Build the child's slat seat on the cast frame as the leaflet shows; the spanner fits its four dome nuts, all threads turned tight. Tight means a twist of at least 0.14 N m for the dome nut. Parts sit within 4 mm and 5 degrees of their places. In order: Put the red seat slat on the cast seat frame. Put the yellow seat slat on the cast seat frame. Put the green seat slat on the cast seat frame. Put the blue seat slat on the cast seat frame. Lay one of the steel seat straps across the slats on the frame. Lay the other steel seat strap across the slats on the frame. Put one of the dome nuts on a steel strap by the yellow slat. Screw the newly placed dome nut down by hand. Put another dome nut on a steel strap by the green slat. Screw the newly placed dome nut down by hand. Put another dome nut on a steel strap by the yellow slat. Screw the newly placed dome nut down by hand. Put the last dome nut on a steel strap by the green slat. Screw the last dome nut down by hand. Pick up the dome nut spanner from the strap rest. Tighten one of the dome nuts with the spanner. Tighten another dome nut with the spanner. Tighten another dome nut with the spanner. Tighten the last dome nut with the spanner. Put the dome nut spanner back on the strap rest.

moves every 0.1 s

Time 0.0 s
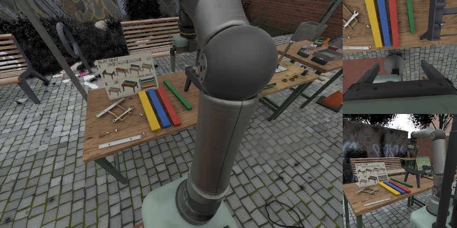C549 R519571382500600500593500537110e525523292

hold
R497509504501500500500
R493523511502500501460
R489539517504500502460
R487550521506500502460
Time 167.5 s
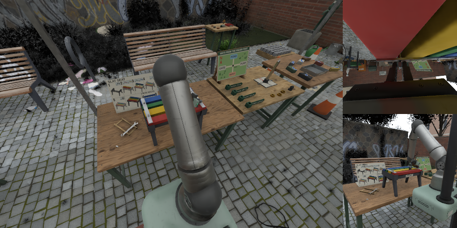C549 R554650415568553550441500580014e501547331

hold
hold
R501500499497499505500
R501499499491497512500
R501498499486495516500
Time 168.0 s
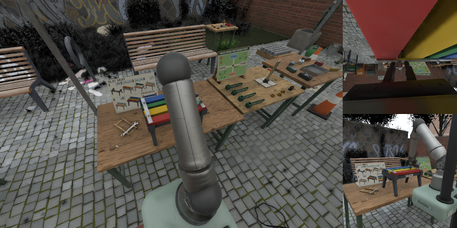C549 R555650415562562548439501579024e506544329

R500499501485492518500
R500499502485491518500
R501499501484490516500
R500500500483489516500
R499501500483488516500
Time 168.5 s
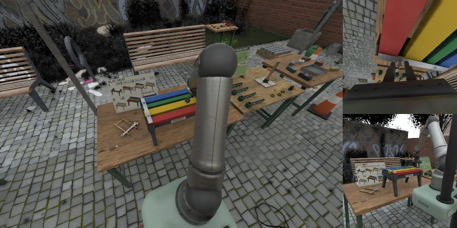C549 R555649415535587535428501569024e534539326

R500502500479485516500
R499503499476482516500
R499504499479484514500
R499504499484487510500
R499502499491492506500
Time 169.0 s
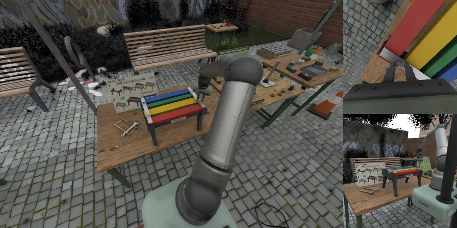C549 R554650415502600502410501544024e556551333

hold
hold
hold
R501501500500500500476
hold
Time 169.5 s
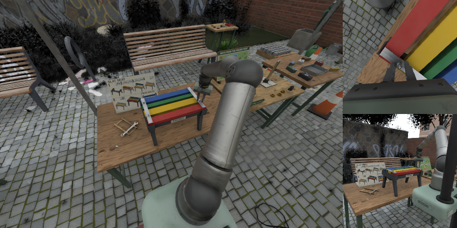C549 R554651415500600499409500542015e557552334

R500500500
hold
R499500501500503500500
R499500501500522499500
R499500501500544499500
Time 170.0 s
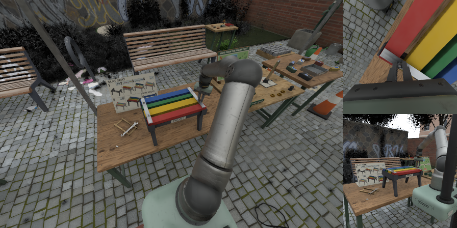C549 R554651415500600499412500547012e556552334

R499500500500556499500
R499500500500558499500
R500500500500558500500
R500500500500559500500
R500500500500558499500
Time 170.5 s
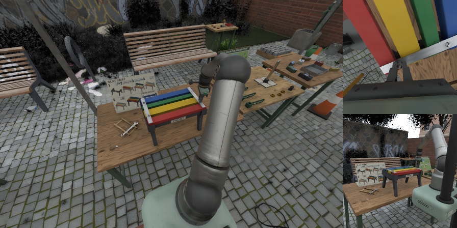C549 R554651415500600500508500600012e547550335

R500500500500558499500
R500500500500558500500
R499500499500558500500
R499500499500558500500
R499500499499558500500
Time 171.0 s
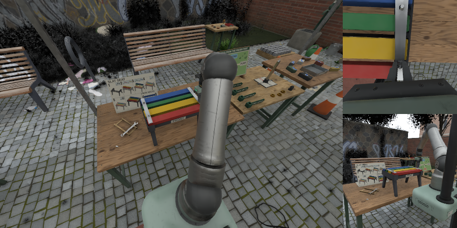C549 R554651415500600500588500547012e538549337

R499500499499557500500
R499500499500557500500
R499500499500558500500
R499500499500558500500
R498500499500557500500
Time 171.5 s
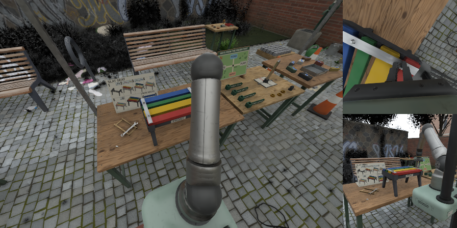C549 R555651415500600500582500442012e529550339

R498500499500557500500
R498500499500558500500
R498500499500558500500
R498500500500558500500
R498500500500557500500
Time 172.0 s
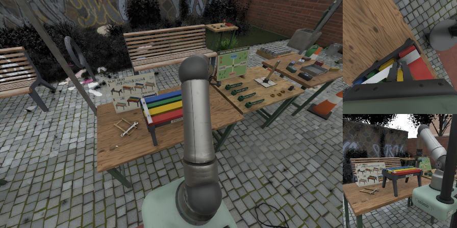C549 R555651415500600500475500403012e520553341

R498500500500557500500
R498500500500558500500
R498500500500558500500
R498500500500558500500
R499500501500557500500
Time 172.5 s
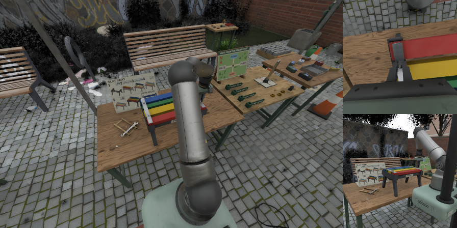C549 R554651414500600499402500479012e511558343

R499500501500555500500
R499500501500536499500
hold
R499500501500502500500
hold
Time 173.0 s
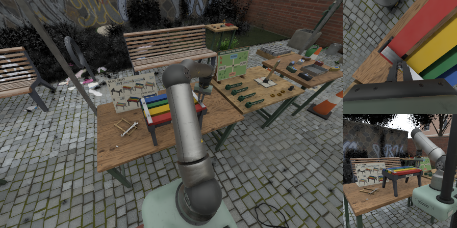C549 R554651415500600499406500533012e507561345

hold
R499500501500499500510
R499500501500499500509
R500500500500496500500
R501501499500477500500
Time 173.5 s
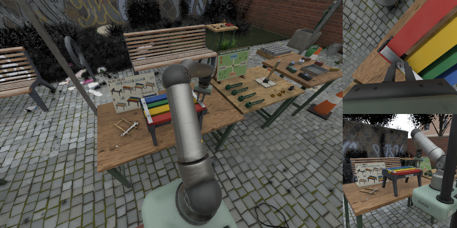C549 R554651415500600499405500531021e507561345

R501501499500455500500
R500500500500444501500
R500499500500441501500
R500500500500441500500
R500500500500441500500
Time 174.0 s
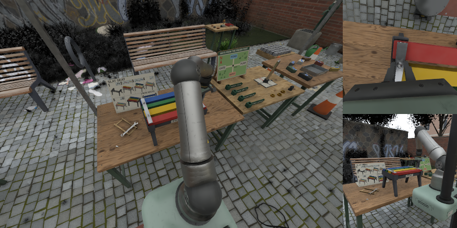C549 R554651415500600500423500436021e515555342

R500500500500441501500
R500500500500441501500
R500500500500441500500
R500500500500441500500
R500500500500442500500
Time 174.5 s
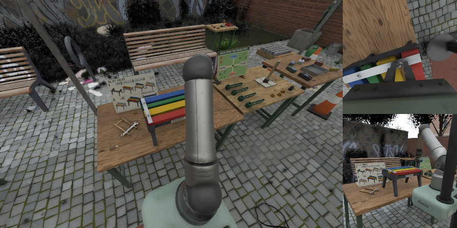C549 R554651415500600500525500403021e525551340

R500499500500442500500
R500500500500441500500
R500500500500441501500
R500500500499442501500
R500500500500441500500
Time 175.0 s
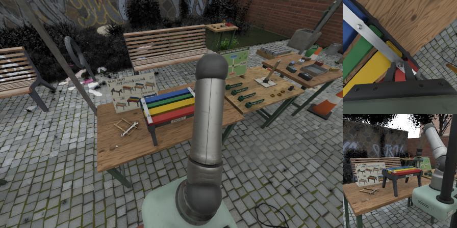C549 R554651415500600500598500480021e534550338

R500500500500441500500
R500500499500441500500
R500500500500442500500
R500500500500442500500
R500500500500441500500
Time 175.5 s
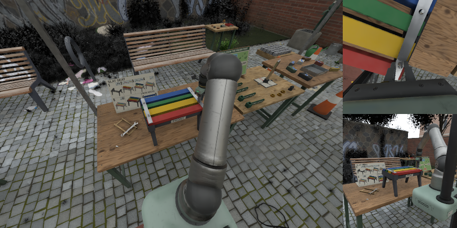C549 R554651415500600500561500579021e543549336

R500501500500441500500
R500500500499441500500
R500500500499441500500
R500500500500442501500
R500500500500442501500
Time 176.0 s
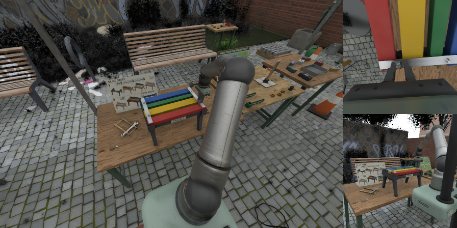C549 R554651415500600499455501589021e552551335

R501500500500441501500
R500500500500444500500
R500500500500464500500
R499500500500487500500
hold
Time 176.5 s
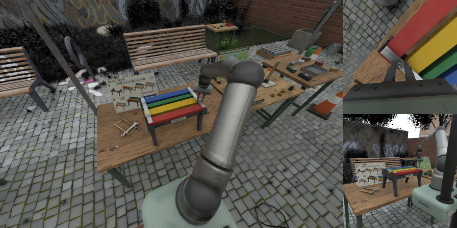C549 R554651415500600499405501532021e559553334

hold
R501500500500500500479
hold
hold
hold
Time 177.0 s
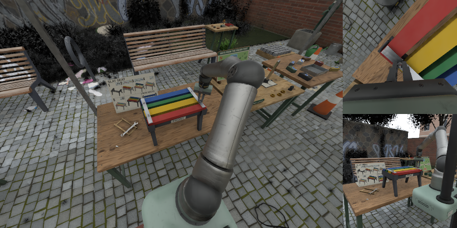C549 R555651415501600499405501532012e559553334

R499500500500512500500
R499501500500535500500
R499501500500552500500
R499501500500558500500
R499501500500559500500
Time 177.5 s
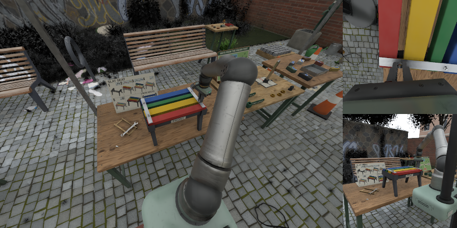C549 R554651415500600499447500585012e553551335

R499501500500558500500
R499501500500558499500
R499501500500559499500
R499501500500559500500
R499501500500559500500
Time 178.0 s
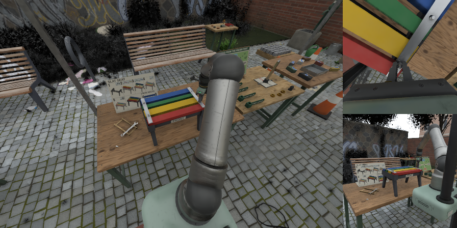C549 R554651415500600500553500585012e544549336

R499501500500559500500
R499501500500559500500
R499501500500558500500
R499501500500558500500
R499501499500559500500
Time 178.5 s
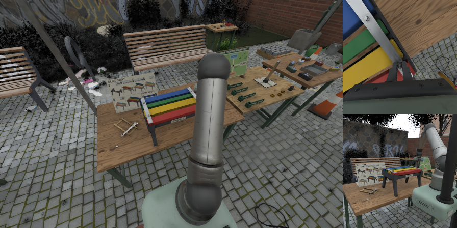C549 R554651415500600500598500478012e534549338

R499501499500559500500
R499501499500559500500
R499501500500559500500
R499501500500558500500
R499501500500558500500
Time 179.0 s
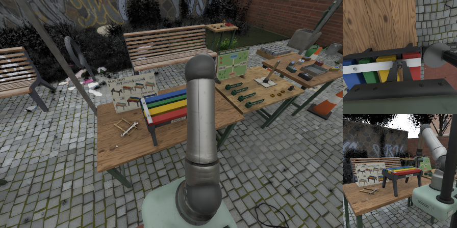C549 R555651415500600500533500406012e525551340

R499501500500559500500
R499501500500559500500
R499501500500559500500
R499501500500559500500
R499501500500558500500
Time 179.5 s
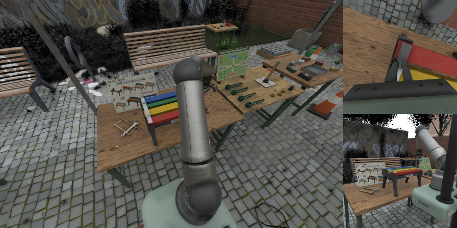C549 R555651415500600500422500438012e516555342

R499501500500558500500
R499501500500559500500e480512506
R499501500500559500500
R499500500500547500500
R499500500500524500500
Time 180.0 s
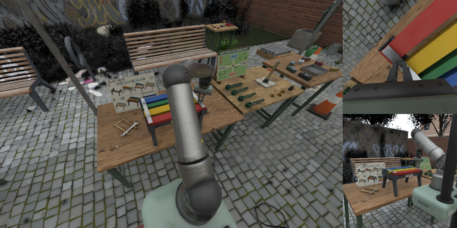C549 R554652415500600500405500530012e507561345

hold
hold
R499500500500499500510
R499500500500499500509
hold
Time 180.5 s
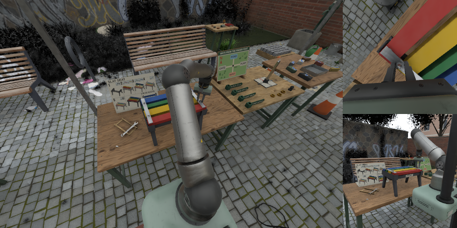C549 R554651415500600500405500532021e507561345

hold
R501501500499497500500
R500501500499478500500
R500500500500455500500
R500499500501443500500
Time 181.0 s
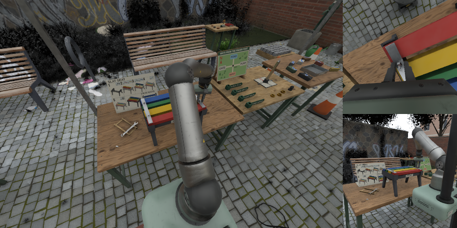C549 R554652415500600499400500498021e509559344

R501500500500441500500
R500500500500441500500
R500499500500441501500
R500500499500442501500
R500500500500442500500
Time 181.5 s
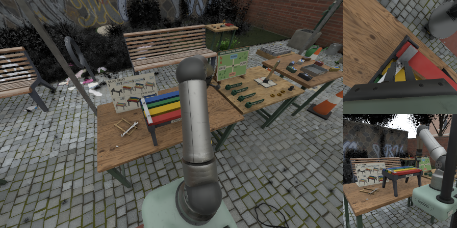C549 R554652415500600500469500405021e519554341

R500500500500441500500
R500500500500441500500
R501500500500441500500
R500499500500442500500
R500500500499442500500
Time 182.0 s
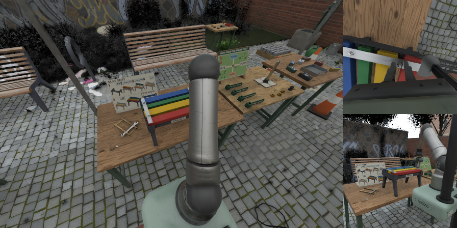C549 R554652415500600500572500431021e528550339

R500501500499441500500
R500500500500441501500
R500499500500441501500
R500500500500441500500
R500500500500441500500
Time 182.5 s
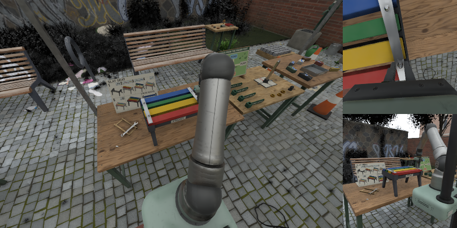C549 R554652415500600500594500535021e537549337

R500500500500442500500
R500500500500442500500
R500501500500441500500
R500501500500441500500
R500500500499441500500
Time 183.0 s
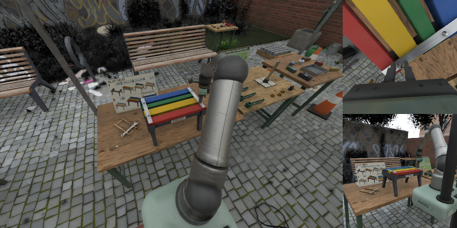C549 R554652415500600500509500600021e546550336

R500500500499442500500
R500500500500442501500
R500500500500441501500
R500500500500441500500
R500500500500444500500
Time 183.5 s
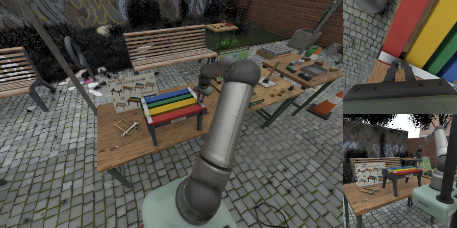C549 R554652415501600499414501552021e556552334

R500500500500464501500
R500500500500487501500
hold
hold
R501500500500500500479
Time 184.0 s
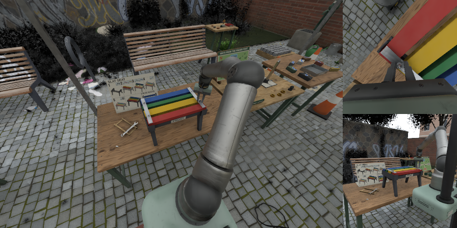C549 R554652415500600499405500532021e559553334

hold
hold
hold
R499500500500503500500
R499500500500523500500
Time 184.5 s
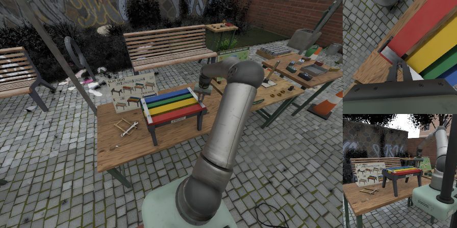C549 R554652415500600499407500538012e559553334

R499500500500546500500
R499500500500556499500
R499500500500558499500
R499500500500559500500
R499500500500559500500
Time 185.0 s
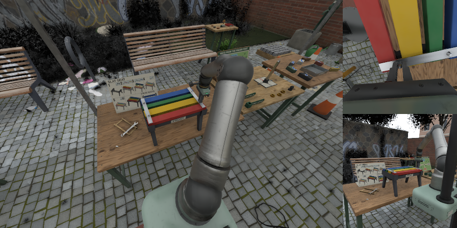C549 R554652415500600500478500598012e550550335

R499501500500559500500
R499501500500559500500
R499500500500558500500
R499500500499558500500
R499500500499559500500
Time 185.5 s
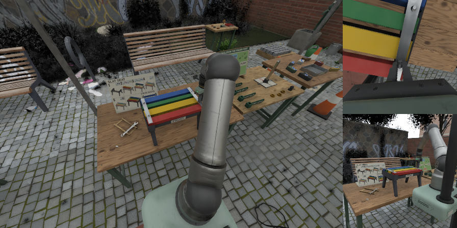C549 R554652415500600500578500563012e541549337

R499500500500559500500
R499500499500559500500
R499500499500559500500
R499500499499559500500
R499500499499558500500
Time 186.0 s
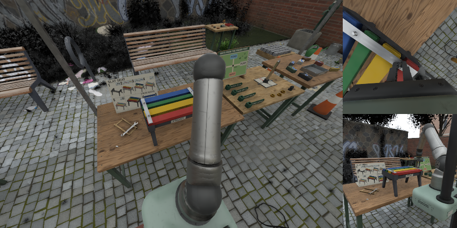C549 R555652415500600500590500456012e531550338

R499500500500558500500
R499500500500559500500
R499500500500559500500
R499501500500559500500
R499501500500559500500
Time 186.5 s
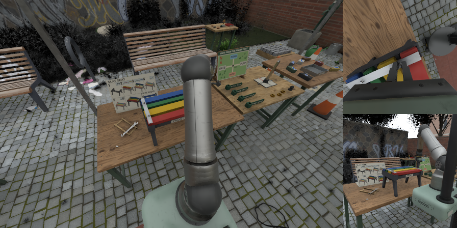C549 R555652415500600500488500401012e522552341

R499501500500558500500
R499501500500558500500
R499501500500559500500
R499501500500559499500
R499501500499559499500
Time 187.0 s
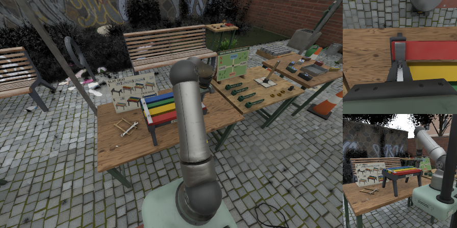C549 R554652415500600500406500467012e513557343

R499500500500559500500
R499500500500556500500e482513505
R499500500500536500500
R499500500500513500500
hold
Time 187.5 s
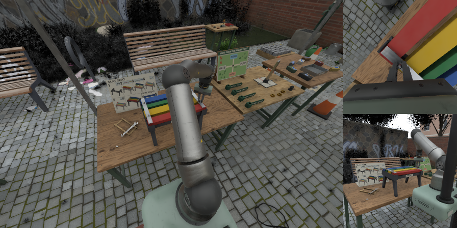C549 R554652415500600500405500533012e506561345

hold
R499500500500499500510
R499500500500499500509
hold
hold
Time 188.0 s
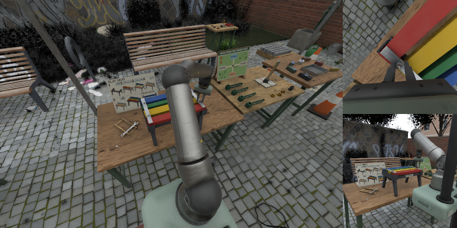C549 R554652415500600500405500532022e506561345

R501501500500489500500
R500501500500466500500
R501500500500448500500
R500499500500441500500
R500499500500441500500
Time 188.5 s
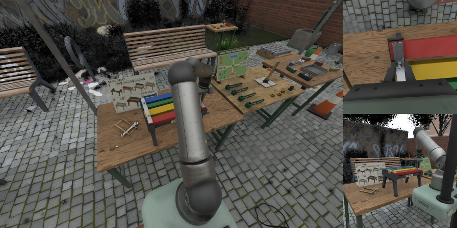C549 R554652415500600500411500455021e512557343

R500500500500441500500
R500500499500441500500
R500500500500441500500
R500500500499441500500
R500500500499442501500
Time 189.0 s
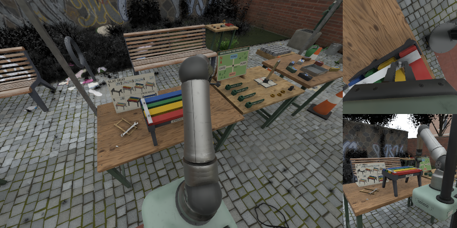C549 R554652415500600499502499400021e521553341

R500500500500442501500
R500500500500441500500
R500500500500441500500
R500500500500442501500
R501500500500441501500
